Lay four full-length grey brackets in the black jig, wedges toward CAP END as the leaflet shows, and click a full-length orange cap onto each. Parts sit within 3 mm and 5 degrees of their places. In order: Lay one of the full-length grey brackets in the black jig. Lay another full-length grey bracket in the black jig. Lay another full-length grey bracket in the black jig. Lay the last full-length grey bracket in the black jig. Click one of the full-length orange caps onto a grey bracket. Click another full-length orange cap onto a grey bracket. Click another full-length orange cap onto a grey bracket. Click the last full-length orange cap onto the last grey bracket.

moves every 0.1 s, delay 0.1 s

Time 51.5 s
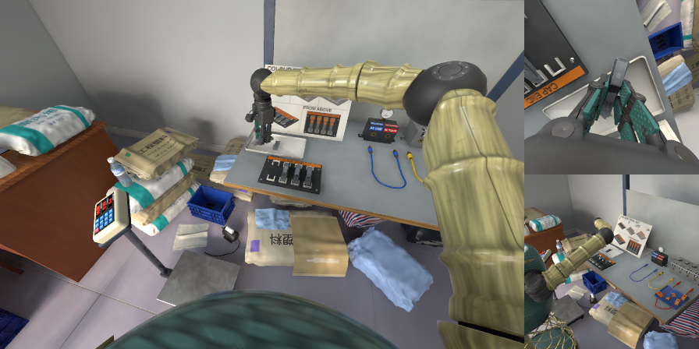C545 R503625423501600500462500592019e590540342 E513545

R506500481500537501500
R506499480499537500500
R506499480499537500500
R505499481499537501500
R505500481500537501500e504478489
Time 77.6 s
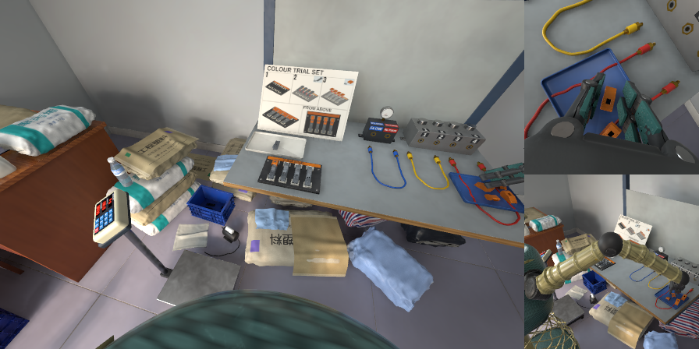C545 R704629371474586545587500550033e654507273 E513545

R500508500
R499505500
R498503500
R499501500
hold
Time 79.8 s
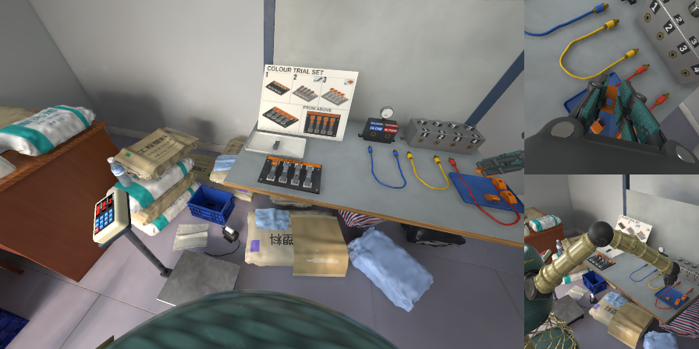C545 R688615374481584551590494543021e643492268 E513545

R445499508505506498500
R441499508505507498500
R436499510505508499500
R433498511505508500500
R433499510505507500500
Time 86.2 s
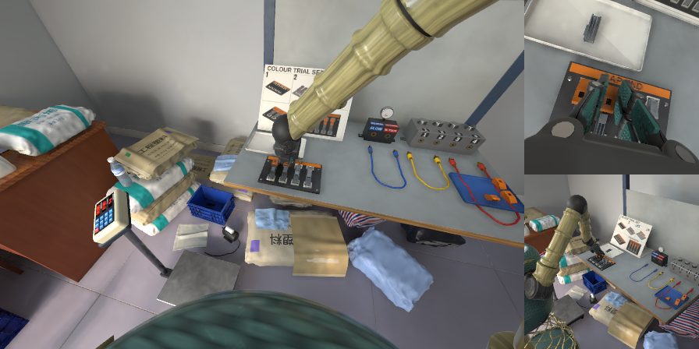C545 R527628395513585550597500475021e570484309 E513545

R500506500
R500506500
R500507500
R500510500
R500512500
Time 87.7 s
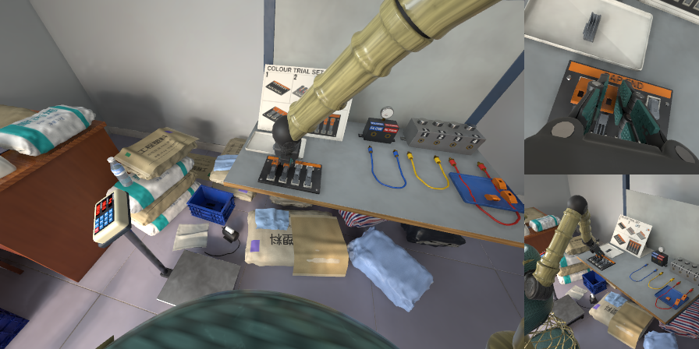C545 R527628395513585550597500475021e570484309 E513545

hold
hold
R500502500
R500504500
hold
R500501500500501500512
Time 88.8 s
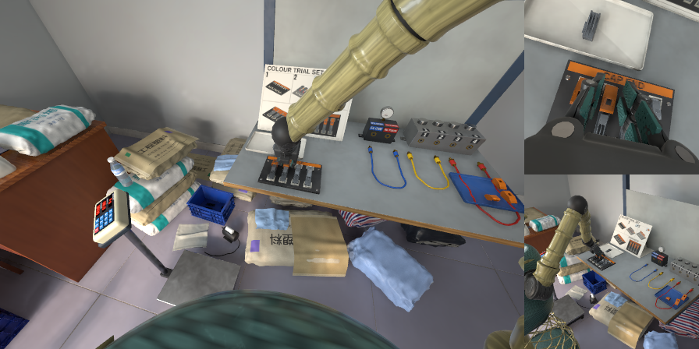C545 R527629396513585550597500474033e570485310 E513545

R500492500
R501485499500499500500
R503480499500498500500e508489487
R508483499501496501500
R513489498501494501500
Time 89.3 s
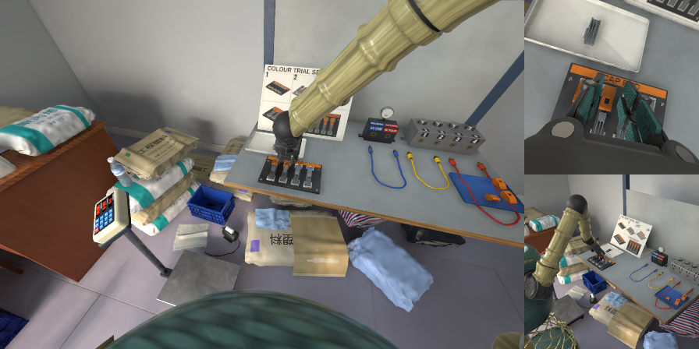C545 R528624395513585551597500476033e572482306 E513545

R521496497502490500500
R529498498503486500500
R537499496504481499500
R546500495504477498500
R555501493505474495500
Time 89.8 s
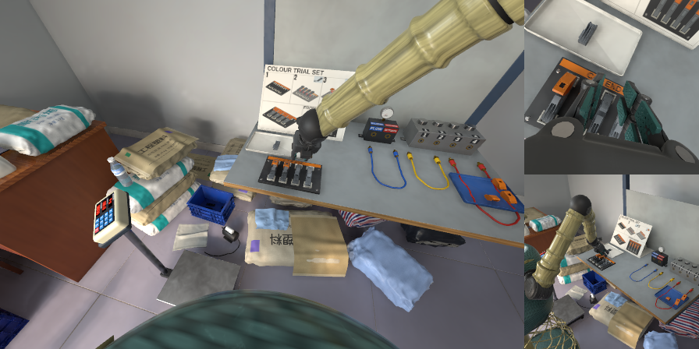C545 R543621394499583556600500503033e596481298 E513545

R559500493505472493500
R562500492504470490500
R563500493503470488500
R565500492503471485500
R566500492501472483500
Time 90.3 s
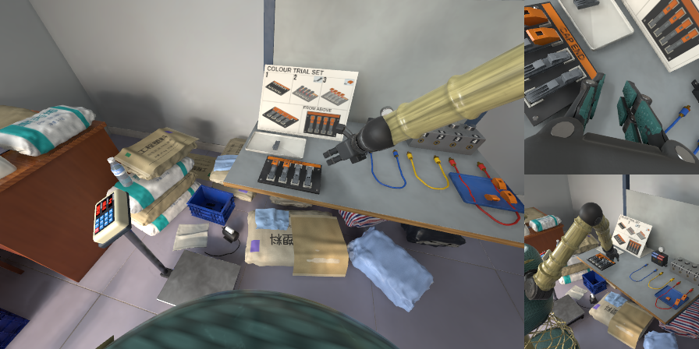C545 R576621391480580557583483553033e618482284 E513545

R567500492499472482500
R565500493498473480500
R565500493497473479500e490496502
R567500493496473479500e491499505
R567501493494473479500e490501510
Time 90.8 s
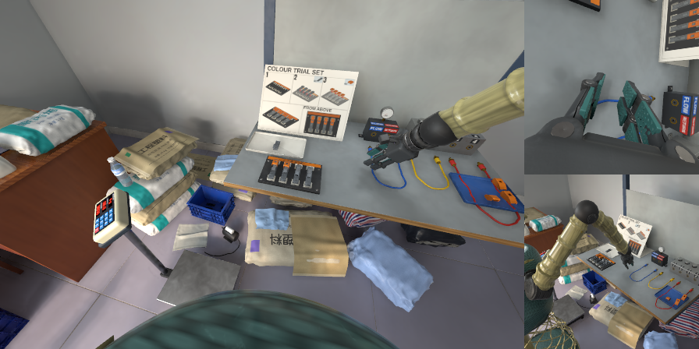C545 R612621387482588545535463586033e614479282 E513545

R565500494493474479500e491503513
R565499494492474480500e496506514
R566500494491473482500e501510514
R566501494491472483500
R565501494491472485500
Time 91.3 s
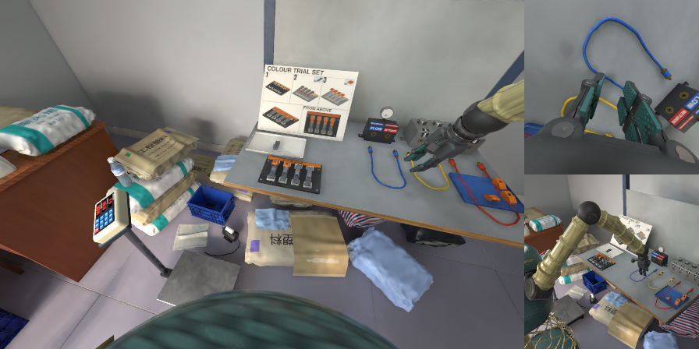C545 R648621383496596526475474593033e616483287 E513545

R565501494490472487500
R565502494490471489500
R566504494491470491500
R565506494492470493500
R562506495493470496500
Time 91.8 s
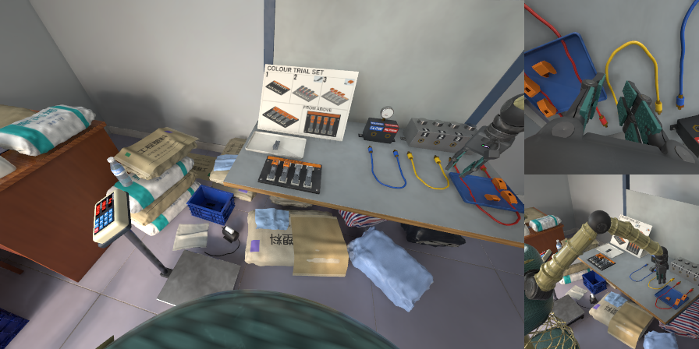C545 R684623379505599509426498567033e633496289 E513545

R559507496494471498500
R553507496496474500500
R546507496497477501500
R537506496498481502500
R529506497499486502500
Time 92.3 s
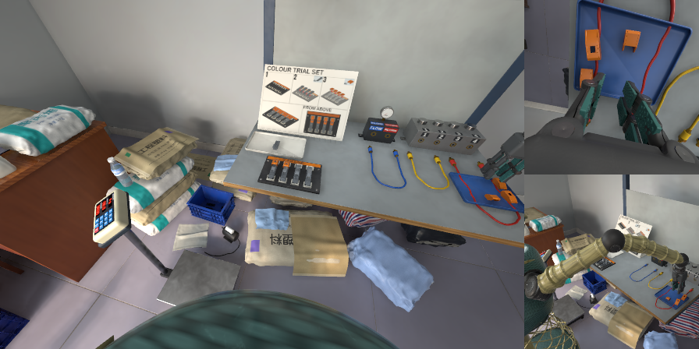C545 R713627376503600501403502524033e652515286 E513545

R520505498499490501500
R512503500500493501500
R506502500
R502500500500499500500
hold
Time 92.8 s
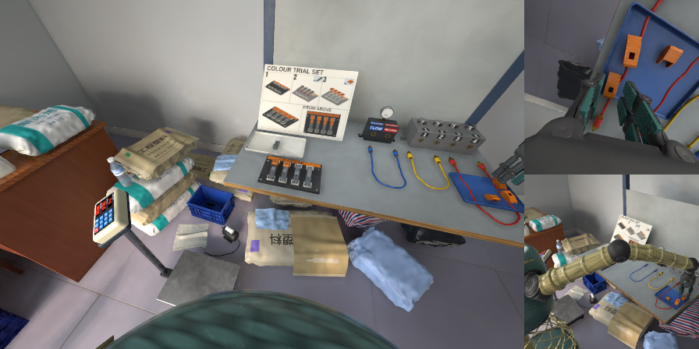C545 R722629375499600500401499510033e656522286 E513545

hold
hold
R499499500
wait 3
R498499500
hold
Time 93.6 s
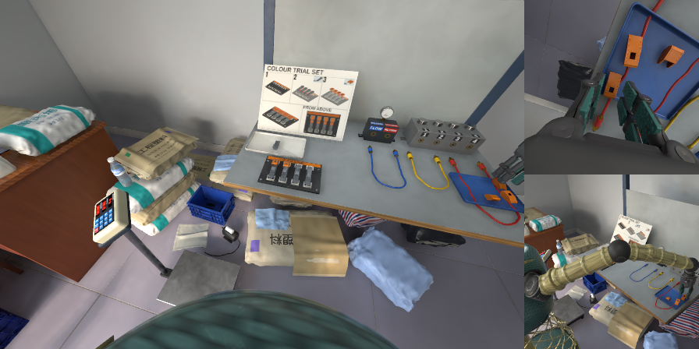C545 R722629375500600500401500510033e656522286 E513545

hold
hold
R499501500
R499503500
R498506500
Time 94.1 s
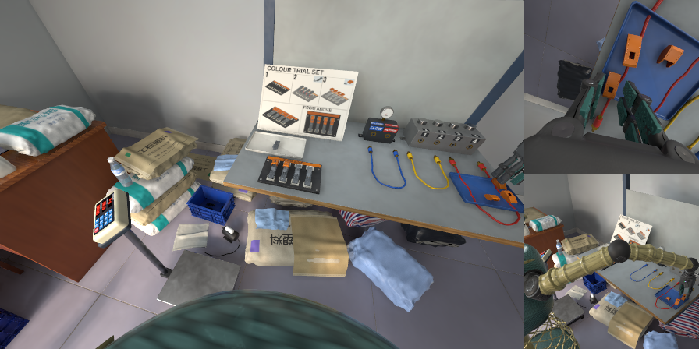C545 R721630375500600500401500510033e656522286 E513545

R498507500500499499500
R499507500
R500505500
R500504499
R499502500
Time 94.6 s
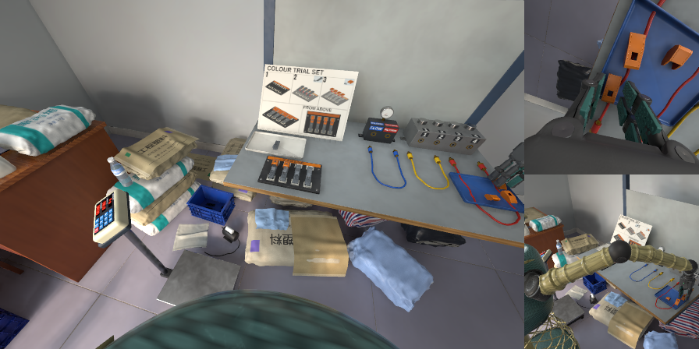C545 R721633375500600500400500509033e656523287 E513545

hold
R499499500500500500467
hold
hold
hold
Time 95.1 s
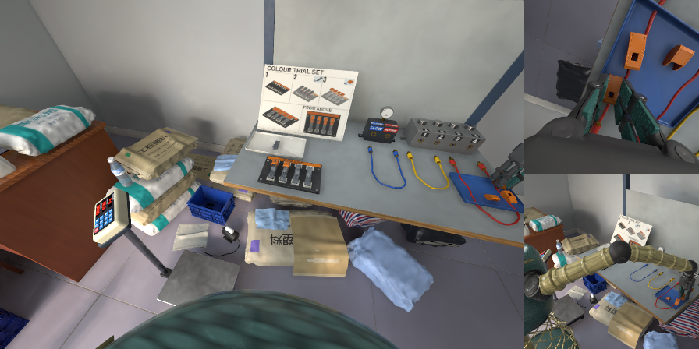C545 R721634375500600500400500509021e656523287 E513545

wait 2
R499496500
R498491500
R496479500500499500500
R493469500501497500500e498484489
R488465501501495499500e495479487
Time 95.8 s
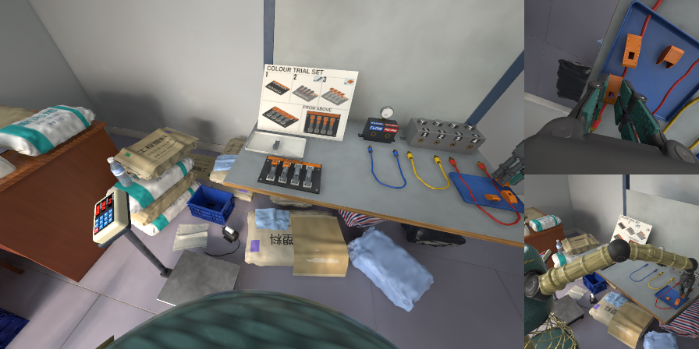C545 R720626375500600501400500507021e656519284 E513545

R482468501501492498500
R474479503501488498500
R467489504502485498500
R459496504502481497500
R452498504502477496500
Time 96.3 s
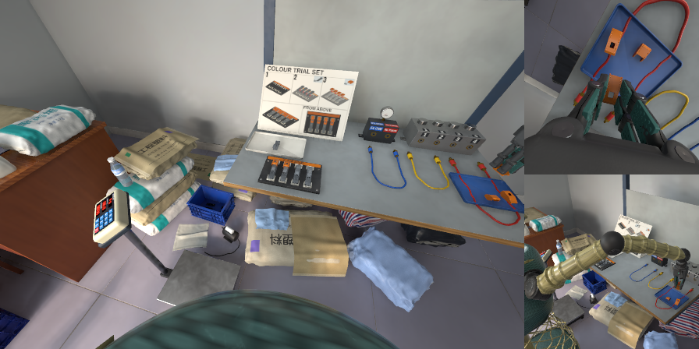C545 R705617377504600504402505483021e650506278 E513545

R444499505503474495500
R438499506503472495500e488478488
R434499508502470495500e487480491
R432498508502469495500e486482494
R431499508501469495500e486484496
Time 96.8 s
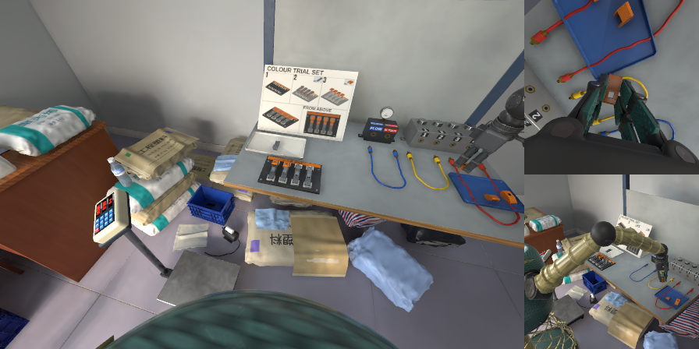C545 R672617380510599513425516436021e642494273 E513545

R432499507501469495500
R432499507500468496500
R431499507500468496500
R431499508499468496500
R431499507499469496500
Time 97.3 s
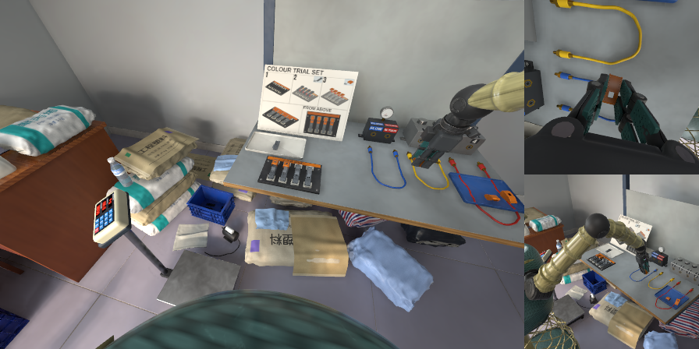C545 R635616383509598519475520405021e634487275 E513545

R432500507498469497500e491500511
R432500507497469497500e494504513
R432500508496468498500e493505517
R432499508496468498500e491506520
R432500507496469498500e491508523
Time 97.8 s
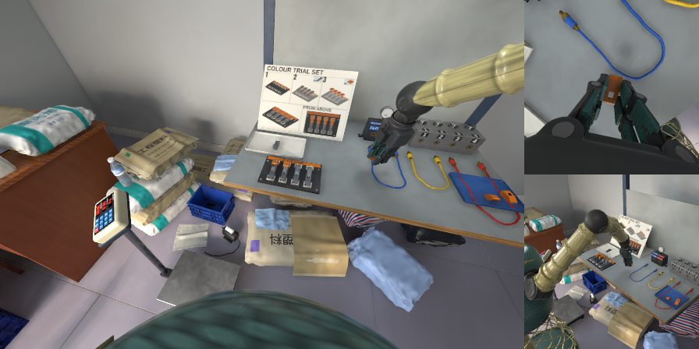C545 R598616387505598517534515407021e627488284 E513545

R433500507495469498500e490510525
R433500507494469499500e488513528
R434500507494470499500e486514529
R438499507495471499500
R443499506495473499500
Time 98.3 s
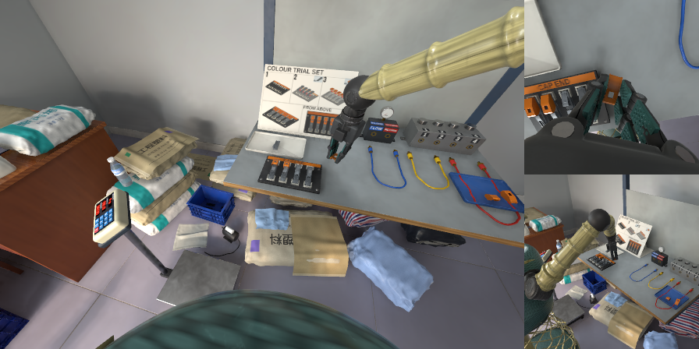C545 R563616389501600509579505439021e618493299 E513545

R450500505495477500500
R457501505495480500500
R466500504496484500500
R474502503497488500500
R482506502498492500500
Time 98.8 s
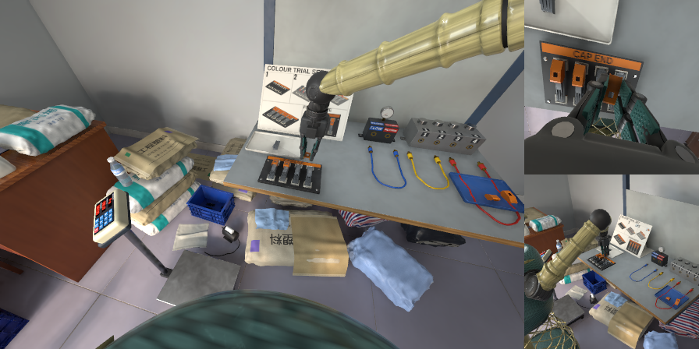C545 R541616391500600501595500470021e610498310 E513545

R488511501499495500500
R493514501500497501500
R497515500
R500511500500499500500
R500506500
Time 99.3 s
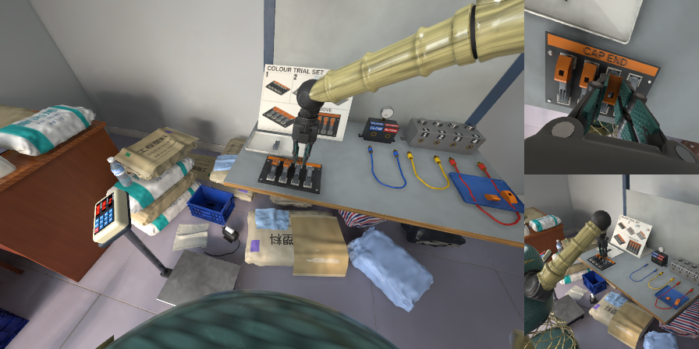C545 R538623391500600500597500475021e607502314 E513545

hold
R500501500
R500501500
hold
R500500500
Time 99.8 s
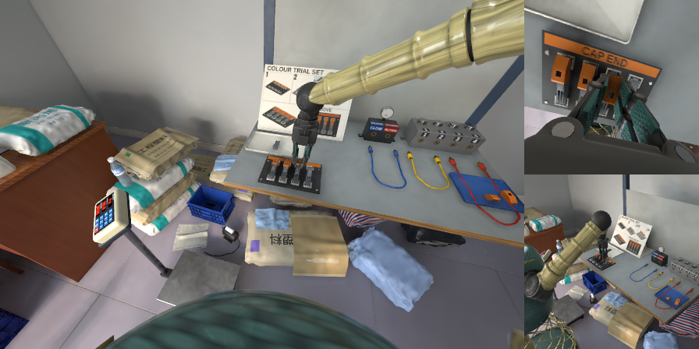C545 R538624391500600500597500476021e607502315 E513545

R500500500
Re503503501
hold
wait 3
R500501500
hold
